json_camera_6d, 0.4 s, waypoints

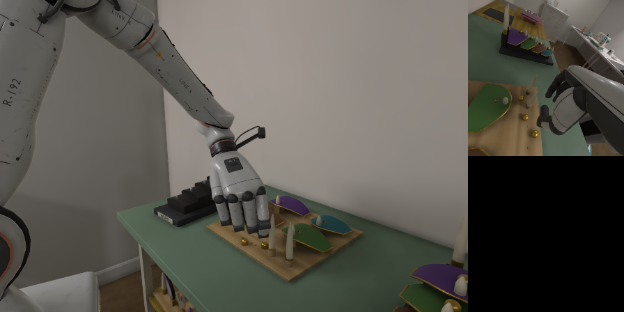R 53 175 620, 20 96 21, 22 16 -96, 10, tips 24 44 154, 25 90 156, 9 62 106, -14 57 94, -31 56 85. Camera 379, -1 -98 -22
{"arm": {"position": [0.053, 0.175, 0.620], "rotation": [0.955, -0.242, 0.174, 0.217, 0.162, -0.963], "gripper": 0.010, "thumb": [0.024, 0.044, 0.154], "index": [0.025, 0.090, 0.156], "middle": [0.009, 0.062, 0.106], "ring": [-0.014, 0.057, 0.094], "little": [-0.031, 0.056, 0.085]}}

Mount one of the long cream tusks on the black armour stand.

{"arm": {"position": [0.088, 0.193, 0.634], "rotation": [0.954, -0.243, 0.174, 0.217, 0.163, -0.963], "gripper": 0.010, "thumb": [0.024, 0.044, 0.154], "index": [0.025, 0.090, 0.156], "middle": [0.009, 0.061, 0.105], "ring": [-0.014, 0.057, 0.094], "little": [-0.030, 0.056, 0.085]}}
